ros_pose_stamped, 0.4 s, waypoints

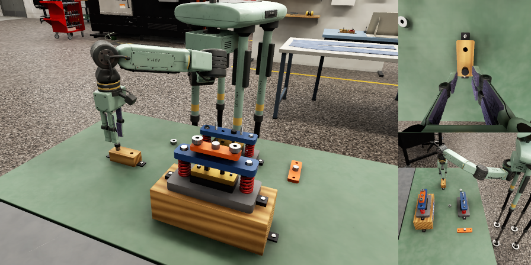R 798 118 91, -1 0 -100, 96 28 0, 31. Base. Camera 1247 817 505, -69 -56 -46, -63 77 1
pose: {position: {x: 0.7976, y: 0.1177, z: 0.0907}, orientation: {x: -0.601, y: -0.800, z: 0.001, w: 0.002}}
gripper: {position: 0.0308}
base: {forward: 0.0000, left: 0.0000, turn_left: 0.000}

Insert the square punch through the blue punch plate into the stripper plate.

pose: {position: {x: 0.7981, y: 0.1181, z: 0.0676}, orientation: {x: -0.601, y: -0.799, z: 0.000, w: 0.000}}
base: {forward: 0.0001, left: 0.0002, turn_left: 0.000}
